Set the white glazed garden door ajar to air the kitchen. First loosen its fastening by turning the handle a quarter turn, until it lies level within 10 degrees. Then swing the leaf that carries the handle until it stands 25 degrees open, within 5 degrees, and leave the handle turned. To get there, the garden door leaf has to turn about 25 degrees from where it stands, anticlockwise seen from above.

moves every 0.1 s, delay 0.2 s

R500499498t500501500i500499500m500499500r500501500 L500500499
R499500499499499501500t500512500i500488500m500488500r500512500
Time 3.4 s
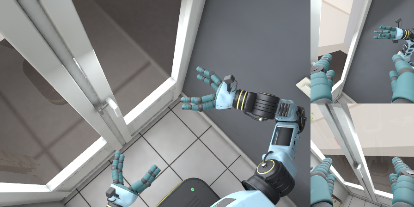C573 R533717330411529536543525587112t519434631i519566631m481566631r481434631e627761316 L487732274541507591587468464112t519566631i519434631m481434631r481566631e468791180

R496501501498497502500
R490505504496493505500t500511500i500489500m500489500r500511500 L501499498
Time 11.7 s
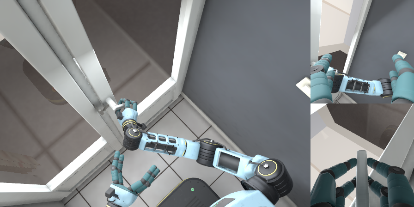C573 R469805346480554582441560446013t519485630i519514631m481505630r481495630e555785286 L487732273541507591587468464112t519566631i519434631m481434631r481566631e468791180

R510485506517501482500
R509485505517501482500
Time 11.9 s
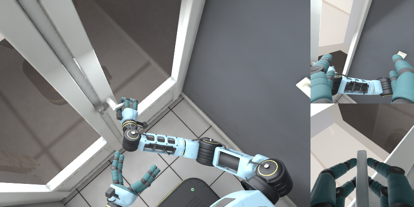C573 R471803347485547587448571453013t519485630i519514631m481505630r481495630e555784287 L487732273541507591587468464112t519566631i519434631m481434631r481566631e468791180

R508484504517501482500
R507484504517500482500
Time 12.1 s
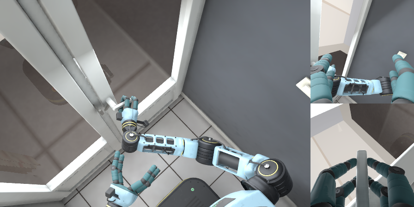C573 R472801348490540591456580460013t519485630i519514631m481505630r481495630e554783288 L487732273541507591587468464112t519566631i519434631m481434631r481566631e468791180

R506484503516500482500
R506483502517500482500
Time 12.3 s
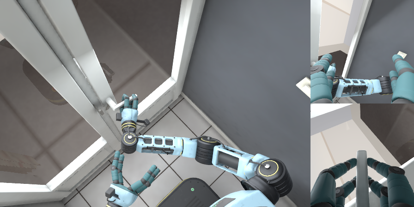C573 R474798350494532595464588468013t519485630i519514631m481505630r481495630e553781289 L487732273541507591587468464112t519566631i519434631m481434631r481566631e468791180

R505483502517500482500t500521490i500464477
R504483501516500483500
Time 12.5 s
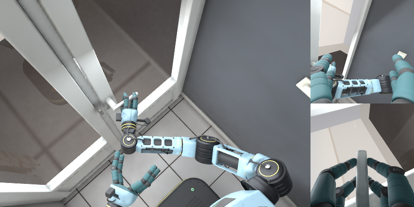C573 R474795350497524597474594477013t519485630i519514631m481505630r481495630e553780290 L487732273541507591587468464112t519566631i519434631m481434631r481566631e468791180

R503484500514500484500
R502487499512500487500
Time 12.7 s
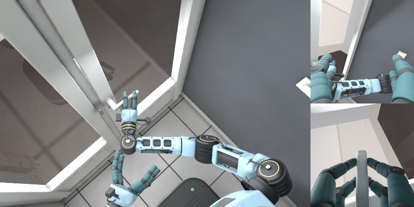C573 R475793351499514599485598486013t519485630i519514631m481505630r481495630e552780290 L487732273541507591587468464112t519566631i519434631m481434631r481566631e468791180

R502491499509500491500
R502494499505500495500
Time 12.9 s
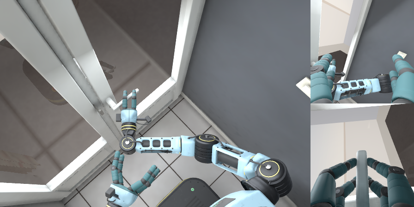C573 R475790351500506600494600494013t519485630i519514631m481505630r481495630e552779291 L487732273541507591587468464112t519566631i519434631m481434631r481566631e468791180

hold
hold
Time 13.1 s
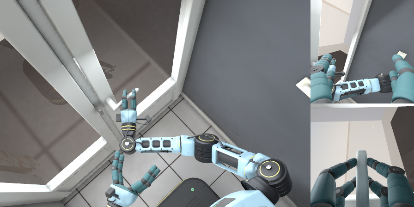C573 R475788351500501600499600499013t519485630i519514631m481505630r481495630e552778291 L487732273541507591587468464112t519566631i519434631m481434631r481566631e468791180

hold
hold
hold
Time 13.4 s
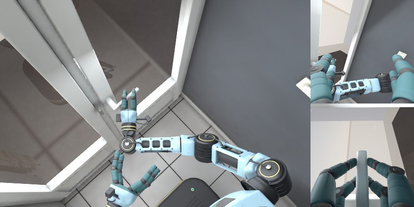C573 R475788351500501600500600499013t519485630i519514631m481505630r481495630e552778291 L487732273541507591587468464112t519566631i519434631m481434631r481566631e468791180

R503498497501500500500
R506498495501499500500
R510498491501498500500
R516498487500496500500
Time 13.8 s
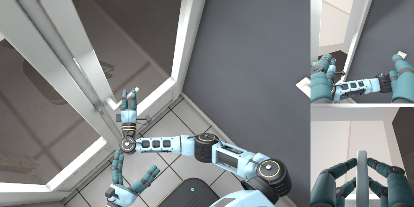C573 R476788351500501600500600499013t519485630i519514631m481505630r481495630e552778291 L487732273541507591587468464112t519566631i519434631m481434631r481566631e468791180

R522498482500494500500
R528498478501493500500 L503499498
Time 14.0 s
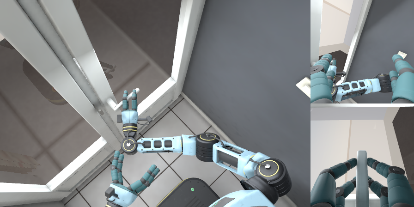C573 R476788350498500600500600500013t518485630i519514631m481505630r481495630e554780292 L487732274541507591587467464112t519566631i519434631m481434631r481566631e468791180

R533498475501491500500
R536498475501490500500
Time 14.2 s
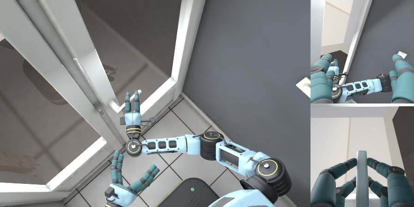C573 R479788348494501600500600499013t518485630i519514631m481505630r481495630e558783294 L487732274541507591587467464112t519566631i519434631m481434631r481566631e468791180

R537498476501490500500
R537498477501490500500
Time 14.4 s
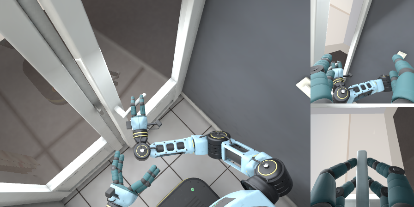C573 R485788343489501599500600499013t519485630i519514631m481505630r481495630e566786295 L487732273541507591587468463112t519566631i519434631m481434631r481566631e468791180

R538498479501490500500
R539498479501490500500
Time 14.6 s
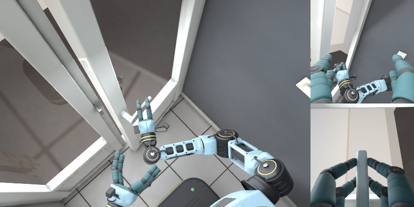C573 R491788339482501598500600499013t519485630i519514631m481505630r481495630e574789297 L487732274541507591587468464112t519566631i519434631m481434631r481566631e468791180

R540498480501490500500
R540498481501490500500 L502499498
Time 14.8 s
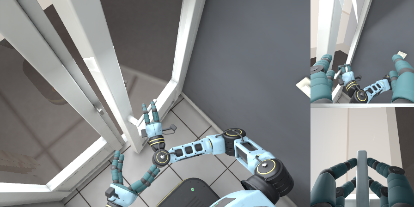C573 R497788336476501597500600499013t519485630i519514631m481505630r481495630e582791299 L487732274541507591587468464112t519566631i519434631m481434631r481566631e468791180

R537498484501491500500
R532498487501492500500
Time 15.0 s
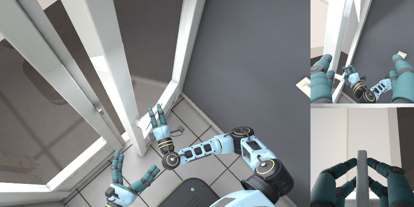C573 R503788333470501595500600499013t519485630i519514631m481505630r481495630e591791300 L487732274541507591587468463112t519566631i519434631m481434631r481566631e468791180

R526498490501493500500
R520498492501495500500
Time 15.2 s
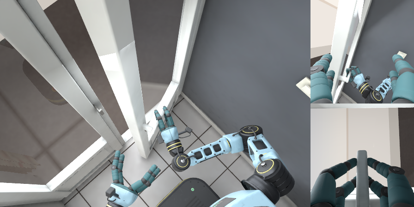C573 R509788330465501594500600499013t519485630i519514631m481505630r481495630e600790301 L487732274541507591587468463112t519566631i519434631m481434631r481566631e468791180

R514498494501496500500
R510498495
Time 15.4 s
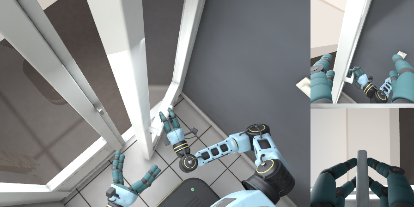C573 R513788329460501592500600499013t519485629i519515631m481505630r481495630e606788302 L487732274541507591587468464112t519566631i519434631m481434631r481566631e468791180

hold
hold
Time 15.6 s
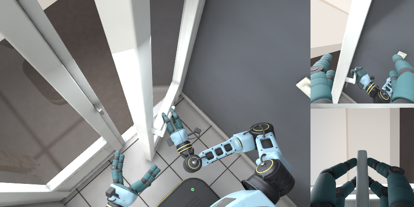C573 R516788328458501591500600499013t519485630i519514631m481505630r481495630e610787303 L487732274541507591587468464112t519566631i519434631m481434631r481566631e468791180

hold
hold
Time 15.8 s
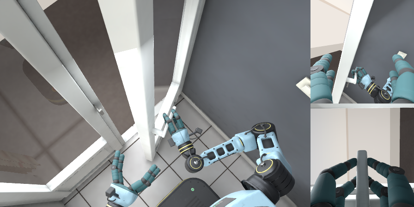C573 R517788328458501591500600499013t519485630i519515631m481505630r481495630e611786303 L487732274541507591587468464112t519566631i519434631m481434631r481566631e468791180

R500499498t500511496i500479490m500483490r500517490
Rt500501500i500501500m500499500r500499500
Rt500498500i500502500m500502500r500498500
Rt500496500i500504500m500504500r500496500
Rt500489500i500508500m500515500r500486500
